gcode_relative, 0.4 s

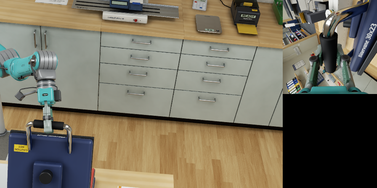R 851 -765 1359, 17 -75 -64, 0 65 -76, 26. Camera 1097 -1843 2456, 4 76 -64, 100 3 9

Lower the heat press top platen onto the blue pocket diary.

G91 G1 X0.4 Y22.7 Z-10.3 A-4.4 B0.1 C0.1 S15.6
